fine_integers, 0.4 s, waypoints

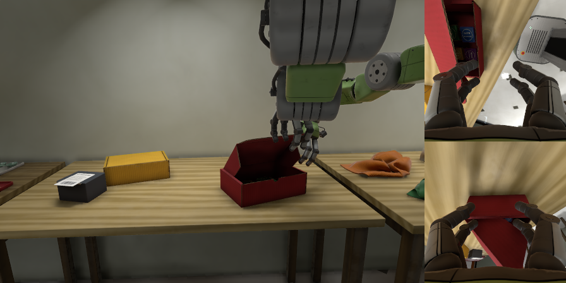R 590 -140 105, -3 37 -93, -100 -9 0, 70, tips 19 -43 147, 18 43 147, -18 42 146, -18 -43 147. L 404 18 227, 10 1 -100, -99 -9 -10, 60, tips 19 38 146, 18 -38 147, -18 -38 147, -18 38 147. Base. Camera -239 434 402, 94 -27 -23, -28 -96 -3
58998,-14033,10503,-21040,19298,4088,6961,1861,-4287,14669,1842,4274,14651,-1842,4249,14627,-1842,-4273,14669,40428,1838,22666,-22650,20655,-1015,6001,1858,3818,14634,1842,-3782,14657,-1842,-3802,14695,-1842,3771,14691,0,0,0

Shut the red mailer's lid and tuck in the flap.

58924,-12864,8195,-21041,19298,4078,7024,1860,-4333,14684,1842,4346,14658,-1842,4279,14628,-1842,-4302,14670,41536,2031,22230,-22648,20654,-1025,5980,1858,3750,14627,1842,-3764,14653,-1842,-3791,14702,-1842,3796,14694,-8,16,0
